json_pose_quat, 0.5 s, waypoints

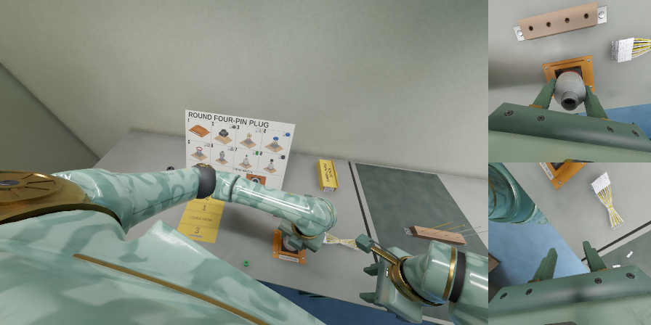R 280 -217 131, 0 1 -100, 100 -9 0, 50. L 314 -34 57, -1 0 -100, -11 -99 0, 52. Base. Head 28 50. Camera 116 36 621, 56 30 -77, 47 -88 0
{"right": {"position": [0.280, -0.217, 0.131], "rotation": [0.002, -0.738, -0.675, -0.002], "gripper": 0.050}, "left": {"position": [0.314, -0.034, 0.057], "rotation": [0.001, 0.998, -0.056, -0.003], "gripper": 0.052}, "base": [0.000, 0.000, 0.000], "head": [0.494, 0.879]}

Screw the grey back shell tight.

{"right": {"position": [0.280, -0.217, 0.130]}, "left": {"rotation": [0.002, 0.815, -0.579, -0.001], "gripper": 0.048}}
